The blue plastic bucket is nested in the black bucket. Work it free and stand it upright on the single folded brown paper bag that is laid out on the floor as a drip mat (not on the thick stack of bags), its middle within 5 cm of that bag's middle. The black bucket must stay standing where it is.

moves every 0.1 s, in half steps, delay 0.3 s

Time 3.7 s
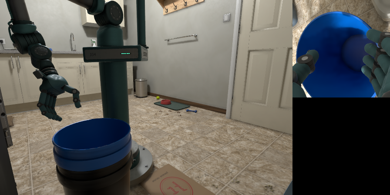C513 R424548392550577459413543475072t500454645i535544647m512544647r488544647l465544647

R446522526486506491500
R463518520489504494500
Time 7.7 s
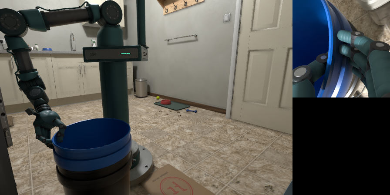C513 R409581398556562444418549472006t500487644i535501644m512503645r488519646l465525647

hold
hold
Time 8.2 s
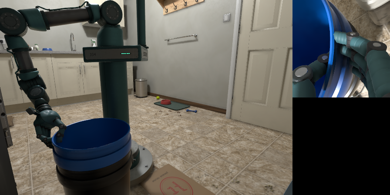C513 R409581398555563444417548472005t500488643i535495641m512504645r488519646l465525647

R498500498
R498498498501500494500
R498494498
R498488498
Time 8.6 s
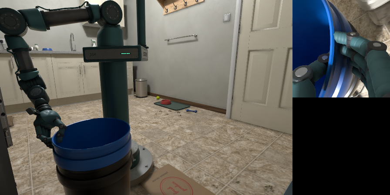C513 R409581398555562444417548472005t500488643i535496641m512504645r488519646l465525647

R498478498t500534476i500497498r500480492l500479493
R498464498
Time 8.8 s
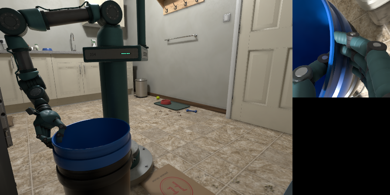C513 R409581398555562444417548472005t500488643i535496641m512504645r488519646l465525647

R500452500503500493500
R500442500
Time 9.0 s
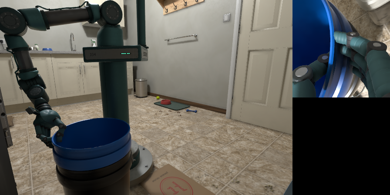C513 R409580398555563444417548472005t500489643i535496641m512504645r488520646l465526647

R500434500
R500432500500500492500
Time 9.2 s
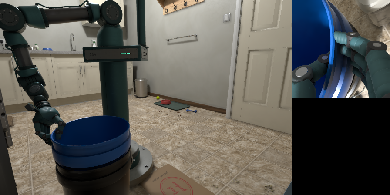C513 R409576397554563444417548473005t500489643i535496641m512504645r488520646l465526647

R500436502
R500446502
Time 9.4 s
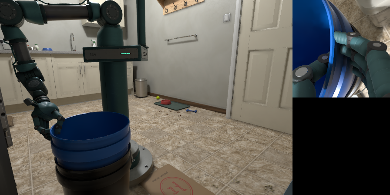C513 R409570397554563445416548473005t500488643i535496641m512504645r488520646l465526647

R500460500
R500474500
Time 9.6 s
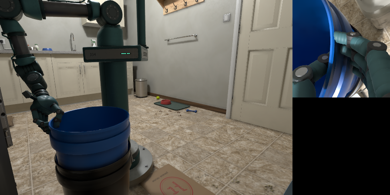C513 R409563397554563444416548473006t500488643i535496641m512504645r488520646l465526647

R500486500t500533478
hold
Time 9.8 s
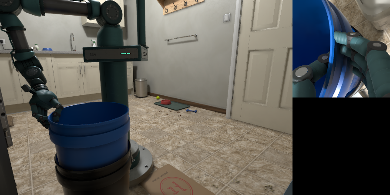C513 R409558398554563444416548473005t500489643i535496641m512504645r488520646l465526647

hold
R500484502
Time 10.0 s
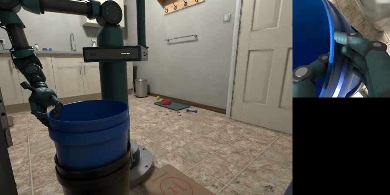C513 R409556397554563444416548473006t500488643i535496641m512504645r488520646l465526647

R500466502502500489500
R500448500503500487500
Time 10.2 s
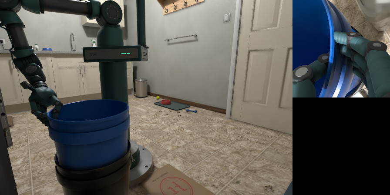C513 R409556397554563444417548473006t500488643i535496641m512504645r488520646l465526647

R500438502
R500428502504500491500
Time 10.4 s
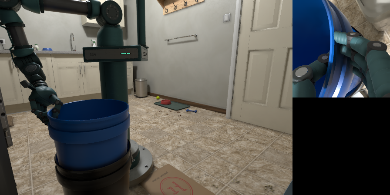C513 R409554398554563444417548473006t500488643i535495641m512504645r488520646l465526647

R500422502
R502414500
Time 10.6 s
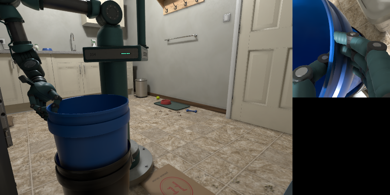C513 R409547398556562445418550473006t500488643i535496641m512504645r488520646l465526647

R502410500
R500400502
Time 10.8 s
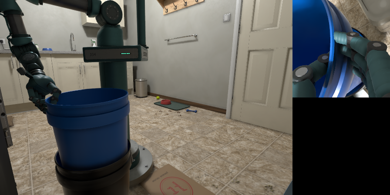C513 R409541398555563445417550474006t500488643i535495641m512504645r488520646l465526647

R500396502
R502394500
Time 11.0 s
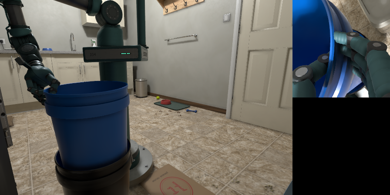C513 R409532398555563445417550474006t500488643i535495641m512504645r488520646l465526647

R511394494502496489500r500479491l500478492
R537412480502488489500
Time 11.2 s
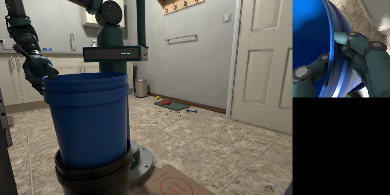C513 R409521398555563445417550474006t500488643i535496641m512504645r488520646l465526647

R564436466502478491500
R585458459500472492500
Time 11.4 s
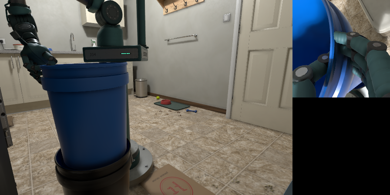C513 R410510398555563446417550474006t500488643i535496641m512504645r488520646l465526647

R593472458500470492500
R596486459502470491500
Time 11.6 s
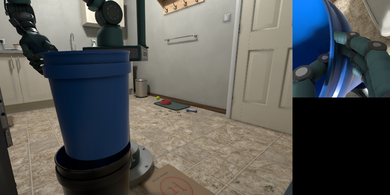C513 R415502395559563449419551469006t500488643i535496641m512504645r488520646l465526647

R600490462502470491500
R600494469503472493500
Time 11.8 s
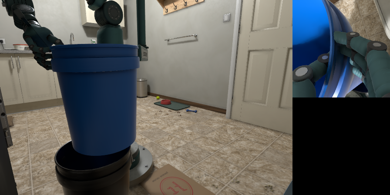C513 R424498391564563456423550460006t500488643i535495641m512504645r488520646l465526647

R603496474503472493500
R604498478503472493500
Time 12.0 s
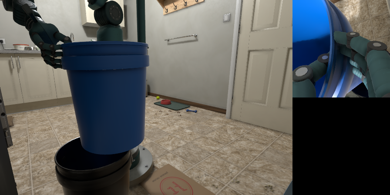C513 R438497385570562465430551450006t500488643i535495641m512504645r488520646l465526647

R605498482503472493500
R605496486505472493500
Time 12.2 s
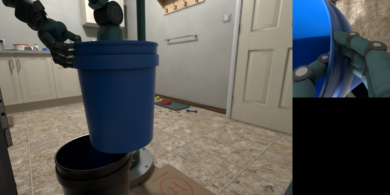C513 R446497383572563471434550444006t500488643i535496641m512504645r488520646l465526647

R603496493505474493500
R606496498505474493500
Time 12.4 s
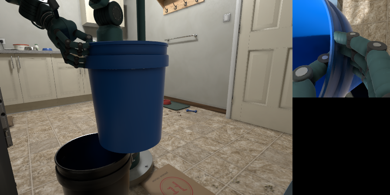C513 R458497381575563479440550437006t500488643i535495641m512504645r488520646l465526647

R607498502505474493500
R606504508505472493500
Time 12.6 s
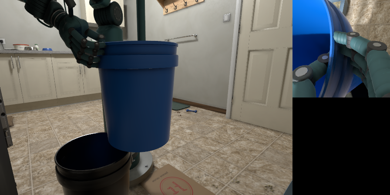C513 R469497380577563487447550432006t500488643i535496641m512505645r488520646l465526647

R603510515505472495500t500532479m500488494r500478491
R600520520505474495500
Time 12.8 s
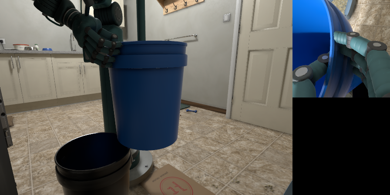C513 R484497380578562496456550425006t500488643i535495641m512504645r488520646l465526647

R595528525505476495500
R590542530507476496500
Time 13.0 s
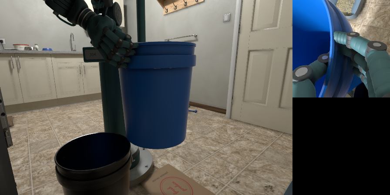C513 R492498381578562502463550422006t500488643i535496641m512504645r488520646l465526647

R582550532507478496500
R571564536507480496500
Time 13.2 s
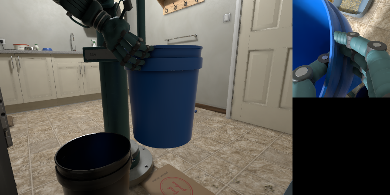C513 R503501384578562510470550418006t500488643i535495641m512504645r488520646l465526646

R561572536505480497500
R551582536505484497500
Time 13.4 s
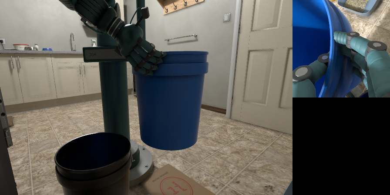C513 R513506387576562517478550416006t500488643i535496641m512505645r488520646l465526647

R540588534507486496500
R529594531508488498500
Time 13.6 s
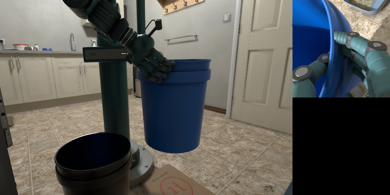C513 R520513391575562523484550415006t500488643i535496641m512505645r488520646l465526646

R520596528506490499500
R518598529506492499500
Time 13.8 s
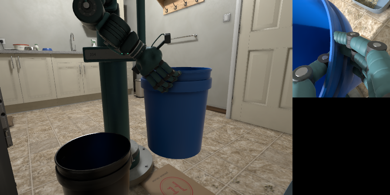C513 R526523395574562527490549414006t500488643i535496641m512504645r488520646l465526646

R516598527508492498500
R516598525508492498500
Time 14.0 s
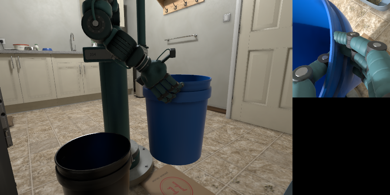C513 R529536399572562531495550413006t500488643i535495641m512504645r488520646l465526646

R515600523506492499500
R514600519506494499500
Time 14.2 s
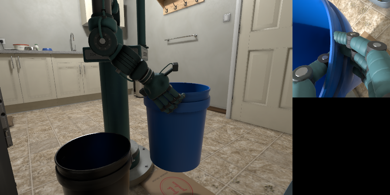C513 R531545401571562533497549413006t500488643i535495641m512504645r488520646l465526646

R514600517506496499500
R514598516506496501500
